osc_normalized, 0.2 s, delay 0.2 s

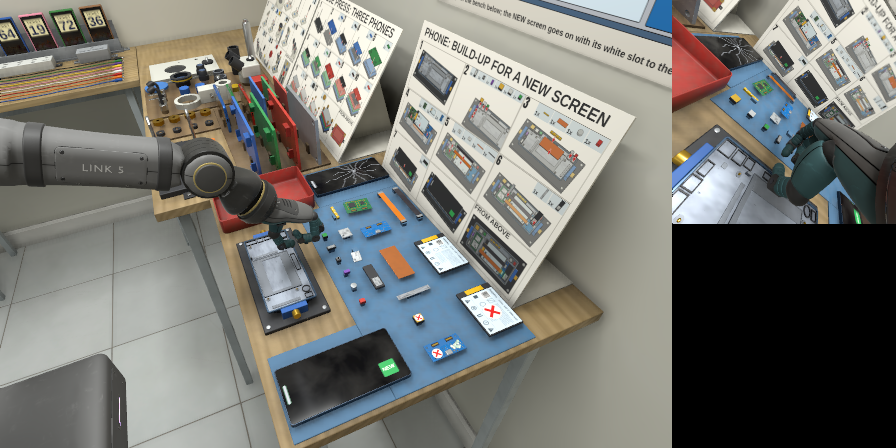R 477 256 37, 0 0 -100, 99 -11 0, 4, tips 15 27 91, 15 52 92, 5 36 62. Base. Camera 366 -216 508, 26 70 -66, 92 -39 -5

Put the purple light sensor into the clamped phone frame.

[0.066, -0.097, -0.040, 0.000, 0.000, 0.000, 0.89, 0.000, 0.000, 0.000, 0.000, 0.000, 0.000, 0.000, 0.000, 0.000, 0.000, 0.000, 0.000]
